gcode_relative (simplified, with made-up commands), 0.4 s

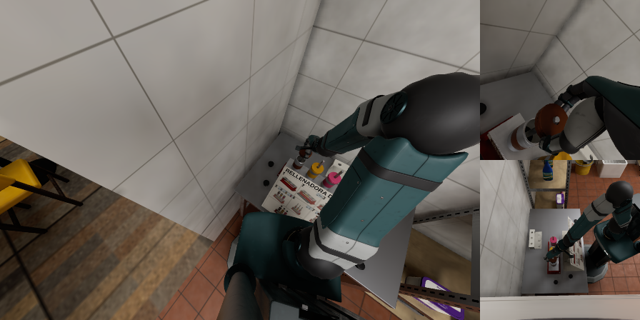R 509 -25 271, 1 0 -100, 100 -10 1, 53, tips 15 11 124, 24 79 126, 7 79 125. Base. Camera 5 189 931, 49 12 -86, 24 -97 0

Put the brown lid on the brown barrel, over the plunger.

G91 G1 X1.6 Y-0.3 Z-23.0 A0.4 B1.3 C0.1 S38.3
